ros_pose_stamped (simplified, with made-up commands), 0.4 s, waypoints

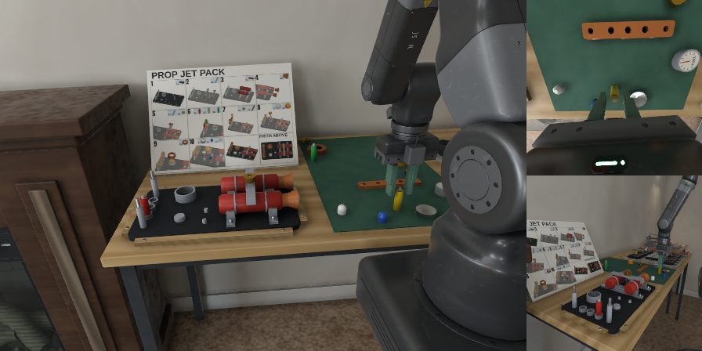R 371 -44 855, 0 0 -100, -1 -100 0, 29. Camera -235 312 1229, 89 -9 -45, -13 -99 -4
pose: {position: {x: 0.3708, y: -0.0444, z: 0.8554}, orientation: {x: -1.000, y: 0.003, z: 0.001, w: 0.002}}
gripper: {position: 0.0293}

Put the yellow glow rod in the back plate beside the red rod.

pose: {position: {x: 0.3709, y: -0.0449, z: 0.8411}, orientation: {x: -1.000, y: 0.003, z: 0.000, w: 0.002}}
